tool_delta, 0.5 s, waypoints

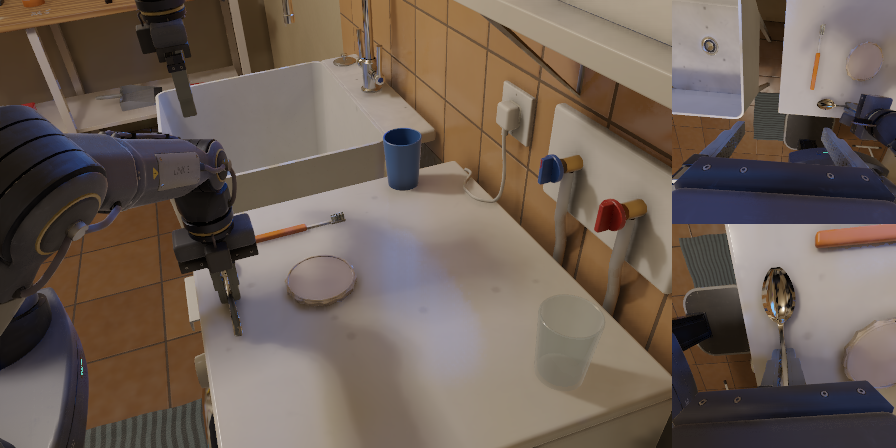R -216 569 620, 0 100 -1, 96 0 30, 8. L -272 335 836, 0 100 0, 29 0 -96, 110. Camera 587, -5 59 81, 100 9 0

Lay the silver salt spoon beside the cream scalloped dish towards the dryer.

R497502475500500511492 L500500500500500500500
